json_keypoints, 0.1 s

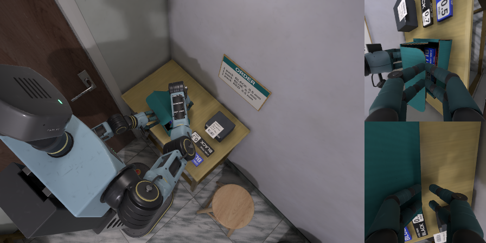R 532 -7 101, 15 -5 -99, 93 -32 16, 13, tips 19 -14 131, 19 15 131, -19 15 131, -19 -14 131. L 375 47 149, 71 -24 -67, -63 21 -75, 0, tips 19 5 130, 19 -6 130, -19 -6 129, -19 4 130. Base. Camera 116 -340 1161, 30 25 -92, 63 -78 0
{"right": {"points": [513.3, -1.4, 219.2, 516.2, -2.0, 98.1, 547.1, -12.6, 103.4], "thumb": [18.6, -14.2, 130.9], "index": [18.6, 15.1, 131.3], "middle": [-18.6, 14.9, 131.0], "ring": [-18.6, -14.1, 130.9]}, "left": {"points": [290.1, 75.8, 228.6, 368.5, 49.2, 141.2, 381.1, 44.9, 156.2], "thumb": [18.7, 4.5, 130.5], "index": [18.6, -6.2, 129.7], "middle": [-18.6, -5.6, 129.3], "ring": [-18.6, 4.4, 129.6]}, "base": [0.0, 0.0, 0.000]}

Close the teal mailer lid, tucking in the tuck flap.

{"right": {"points": [505.4, 0.8, 212.0, 508.7, -0.6, 90.4, 545.5, -13.1, 98.0], "thumb": [19.1, -21.0, 132.9], "index": [18.6, 15.0, 131.3], "middle": [-18.6, 14.4, 131.1], "ring": [-18.6, -20.1, 132.2]}, "left": {"points": [300.8, 72.6, 206.6, 379.1, 46.0, 119.1, 391.8, 41.7, 133.9], "thumb": [18.7, 0.5, 129.2], "index": [18.6, -1.3, 128.1], "middle": [-18.6, -1.5, 127.8], "ring": [-18.6, -0.1, 127.9]}, "base": [-0.2, 0.0, 0.000]}
